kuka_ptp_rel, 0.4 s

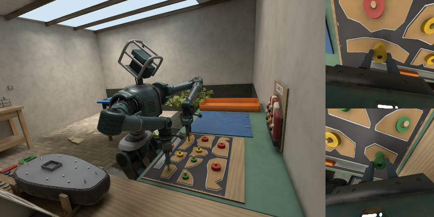R joints 104 61 -124 140 -102 71 -131, 282 -216 74, -1 0 -100, 50 -86 0, 31. L joints 102 40 -119 136 81 -69 96, 290 136 73, 0 0 -100, 0 -100 0, 36. Torso joints 398. Base. Camera 637 -907 559, -44 86 -25, 90 43 -10

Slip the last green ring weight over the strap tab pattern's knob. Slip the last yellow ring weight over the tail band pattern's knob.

R: PTP_REL {A1 -0.43, A2 0.09, A3 -0.23, A4 0.14, A5 -0.92, A6 -0.22, A7 0.06}
R: GRIP(21.0)
L: PTP_REL {A1 -0.39, A2 -0.13, A3 -0.19, A4 0.03, A5 -0.55, A6 0.11, A7 0.59}
L: GRIP(26.5)
